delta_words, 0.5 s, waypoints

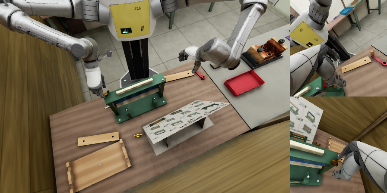R -252 622 345, 0 100 0, 4 0 -100, 27, tips 14 21 134, 17 80 135, 7 47 80, -11 43 71. L 214 593 483, -1 100 0, 40 0 -91, 77, tips 11 -5 134, 25 -97 136, 7 -98 136, -11 -98 131. Base. Camera 1687, -4 90 44, 100 5 0

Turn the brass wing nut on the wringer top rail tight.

R left 5 away 6 tipaway 0 open 1i500500500m500500500r500500499 L right 0 close 1t500500500i500500500m500500500r500500500 B500500500
